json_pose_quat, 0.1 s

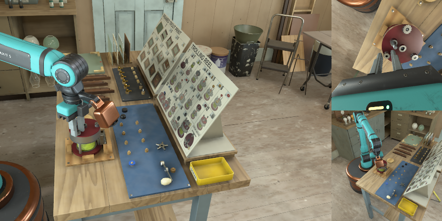R 392 -437 114, -1 0 -100, 91 42 -1, 24. Camera 113 -1252 742, 53 65 -54, 80 -60 6
{"arm": {"position": [0.392, -0.437, 0.114], "rotation": [0.003, -0.539, -0.842, 0.002], "gripper": 0.024}}

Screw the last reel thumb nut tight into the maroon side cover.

{"arm": {"position": [0.392, -0.437, 0.113], "rotation": [0.000, -0.256, -0.967, -0.001]}}
